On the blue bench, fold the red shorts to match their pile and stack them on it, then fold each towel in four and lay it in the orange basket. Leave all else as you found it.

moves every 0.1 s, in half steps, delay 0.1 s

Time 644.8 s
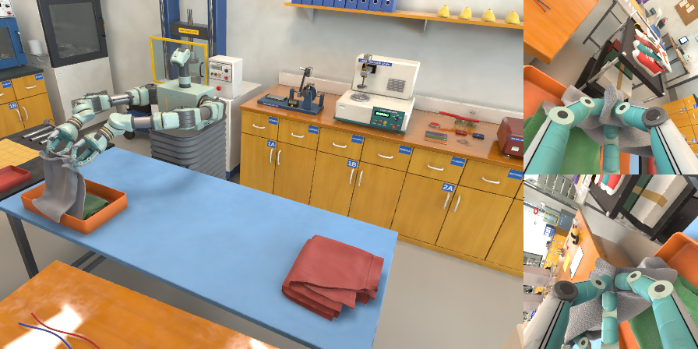C530 R296676582472542414516591539006t500494645i510508646m487506645e292663699 L327676567449542425458412480006t500506647i509491646m488494642e425649631

R528554552527498485500 L528556552529502486500
R527556550527498487500 L525556551527500487500
R524556549525500487500 L526556548527500487500
R523556545525500487500 L523556545525500487500
R519556540523500488500 L519556540524500490500
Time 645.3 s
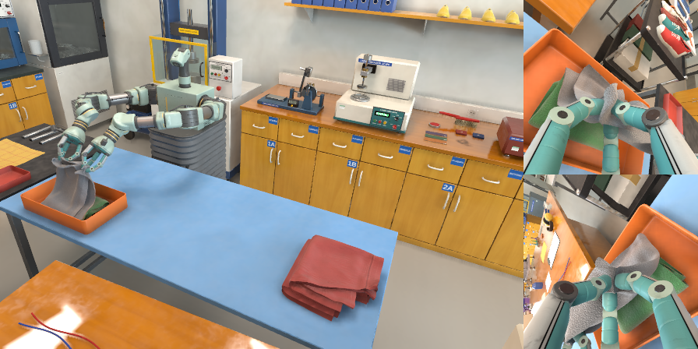C530 R301688592477559423523580555006t500494645i509508646m487506645e288663702 L332688576453559435450421465006t500506646i509491646m488493642e429648630

R518554534522500491500 L518554534520500491500
R515550527518500492500e503510497 L514550529516500493500
R511536520e501506497 L511536520513500494500
hold
hold
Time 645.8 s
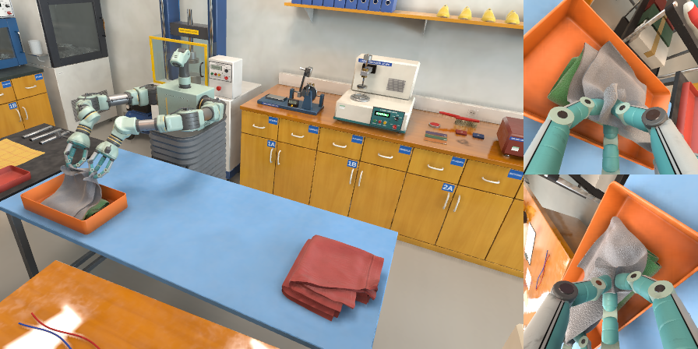C530 R304699597481570431528572564006t500495645i509508646m487506645e287664703 L335699582456569443446429455006t500506646i509491646m488493642e430651629

R503498503502500499500
hold
hold
hold
hold
hold
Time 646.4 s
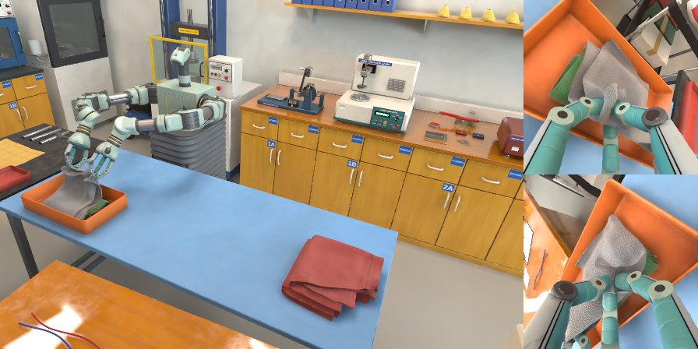C530 R304699598481570431528571565006t500495645i509508646m487506645e287664703 L335699582456570443446429455006t500506646i509491646m488493642e430650629

R501496502 L501496502
R500496500 L499496498
hold
L500496500
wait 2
R504494505 L504492507
R504492507 L505490509
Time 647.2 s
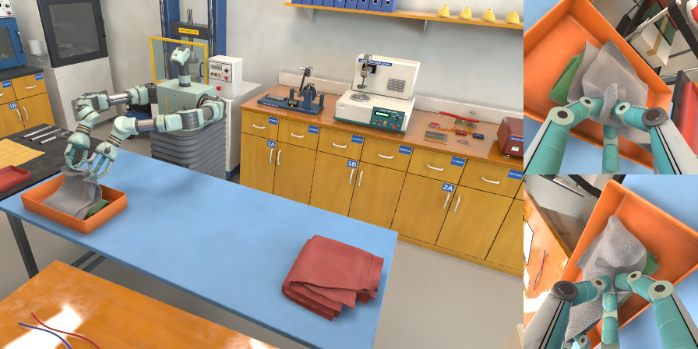C530 R304699597481570431528571565006t500495645i509508646m487506645e288664703 L335699582456570443446429455006t500506646i509491646m488493642e430650629

R506490511 L508484512
R506488513 L509482514
R507488515498500501500 L509480516
R507486515 L510480518
R507486515 L510480518
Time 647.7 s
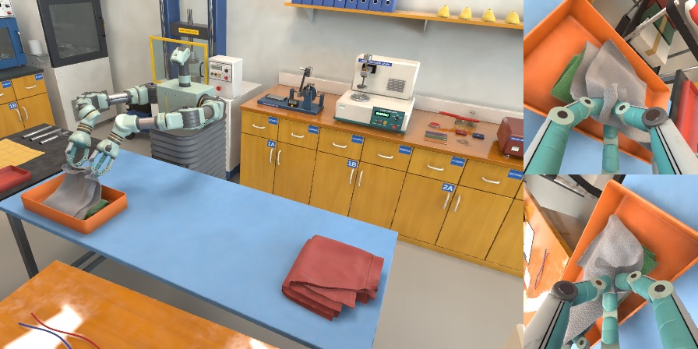C530 R305697599481570431528571565006t500495645i509508646m487506645e287663703 L336696584456570443446429455006t500506646i509491646m488493642e431648629

R506486513 L510480518
R506488513 L509480516500502500500
R506490511 L509482514
R505492509
L504492507
